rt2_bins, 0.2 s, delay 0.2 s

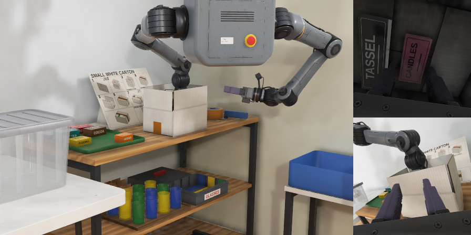R 374 -187 212, 51 85 14, 85 -49 -16, 40. L 503 -5 38, 0 0 -100, 51 -86 0, 52. Base. Camera -1909 893 551, 92 -34 -19, -34 -94 1

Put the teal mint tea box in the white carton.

0 128 128 128 128 128 128 146 128 128 174 124 127 128 113 128 128 128
